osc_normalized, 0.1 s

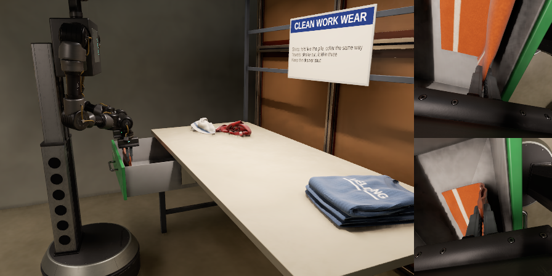R 267 -61 777, 3 1 -100, -99 -16 -3, 5. L 226 186 776, 3 0 -100, -99 -17 -3, 5. Base. Camera 348 -1890 1340, 19 95 -24, 98 -20 -1

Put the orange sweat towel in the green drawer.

[0.001, 0.000, -0.007, 0.000, 0.000, 0.000, 1.00, -0.001, -0.001, -0.008, 0.000, 0.000, 0.000, 0.92, 0.000, 0.000, 0.000]
